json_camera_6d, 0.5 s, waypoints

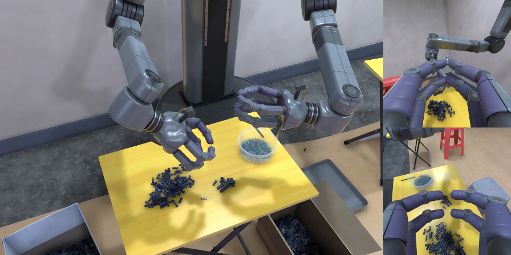R 46 66 1010, 74 43 51, 8 70 -71, 13, tips 22 -16 156, 22 16 156, -22 16 156, -22 -16 156. L 130 -65 979, -99 -14 -10, 1 -64 77, 3, tips 22 11 176, 22 -11 176, -22 -7 175, -22 7 175. Camera 1441, 0 -70 -71
{"right": {"position": [0.046, 0.066, 1.010], "rotation": [0.663, -0.567, -0.489, 0.083, 0.704, -0.705], "gripper": 0.013, "thumb": [0.022, -0.016, 0.156], "index": [0.022, 0.016, 0.156], "middle": [-0.022, 0.016, 0.156], "ring": [-0.022, -0.016, 0.156]}, "left": {"position": [0.130, -0.065, 0.979], "rotation": [0.169, -0.760, -0.628, 0.010, -0.636, 0.772], "gripper": 0.003, "thumb": [0.022, 0.011, 0.176], "index": [0.022, -0.011, 0.176], "middle": [-0.022, -0.007, 0.175], "ring": [-0.022, 0.007, 0.175]}}

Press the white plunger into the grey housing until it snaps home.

{"right": {"position": [0.061, 0.160, 1.059], "rotation": [0.937, -0.264, -0.228, 0.029, 0.712, -0.702], "gripper": 0.013, "thumb": [0.022, -0.016, 0.156], "index": [0.022, 0.016, 0.156], "middle": [-0.022, 0.016, 0.156], "ring": [-0.022, -0.016, 0.156]}, "left": {"position": [0.130, -0.065, 0.979], "rotation": [0.172, -0.754, -0.634, 0.013, -0.642, 0.767], "gripper": 0.000, "thumb": [0.022, -0.001, 0.170], "index": [0.023, 0.007, 0.167], "middle": [-0.022, 0.009, 0.167], "ring": [-0.022, -0.009, 0.167]}}
